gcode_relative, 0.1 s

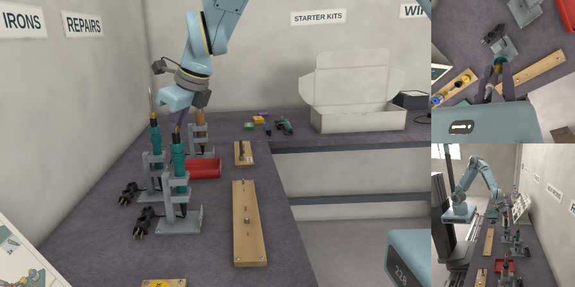R 531 -310 235, 39 -17 -90, -40 -92 0, 16. Base. Camera 411 347 404, 6 -95 -31, -100 -4 -7

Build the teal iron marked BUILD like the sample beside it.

G91 G1 X-0.3 Y1.4 Z0.4 A-0.1 B-0.1 C-5.9 S9.5
